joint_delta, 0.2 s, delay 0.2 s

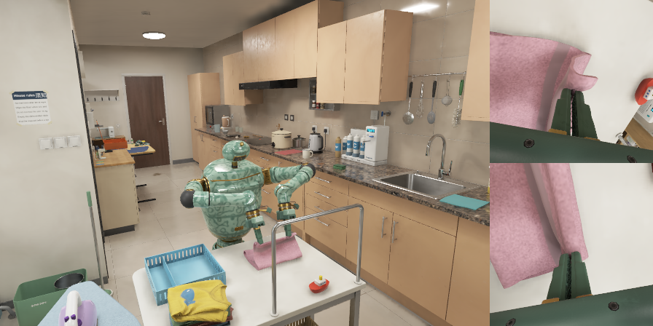R joints 115 29 -98 101 -129 90 -41, 591 -90 111, 38 6 -92, 93 -3 38, 3. L joints 123 24 -108 98 107 -78 7, 596 70 114, 37 -10 -92, 93 0 37, 4. Torso joints 199. Base. Camera 1813 -766 824, -87 43 -22, 45 89 -3

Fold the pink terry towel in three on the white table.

R500500500499500501499503 L500499500498501499499502 B499500500
